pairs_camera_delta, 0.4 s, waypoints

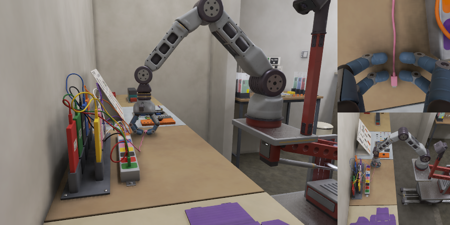R -103 94 1026, 1 99 12, -100 1 2, 18, tips 18 -17 131, 18 17 131, -18 17 131, -18 -17 131. Base. Camera 310, 0 -98 -21

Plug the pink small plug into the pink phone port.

position x=+0 y=+4 z=+1 grip=-6 thumb thumb_x=+0 thumb_y=+4 thumb_z=+0 index index_x=+0 index_y=-4 index_z=+0 middle middle_x=+0 middle_y=-3 middle_z=+0 ring ring_x=+0 ring_y=+3 ring_z=+0
